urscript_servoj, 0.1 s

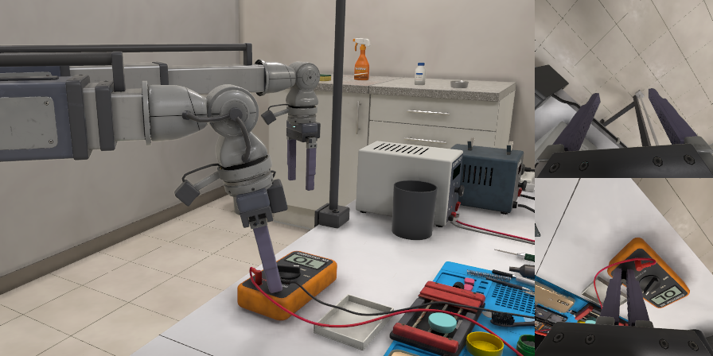R joints 11 9 18 -2 -77 9, 520 -275 51, 21 -8 -97, 34 94 0, 8. L joints 0 155 187 0 -90 0, 793 170 44, 0 0 -100, 0 100 0, 80. Torso joints 544. Camera 251 -856 376, 39 88 -27, 91 -41 0
servoj([0.2003, 0.009, 0.018, -0.0392, -1.3438, 0.1515]) # right
rq_move(229) # right
servoj([-0.0001, 0.155, 0.187, -0.0005, -1.5716, -0.0004]) # left
rq_move(0) # left
set_torso([0.544])

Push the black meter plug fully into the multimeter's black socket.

servoj([0.2003, 0.008, 0.018, -0.0387, -1.3426, 0.1514]) # right
rq_move(255) # right
set_torso([0.542])
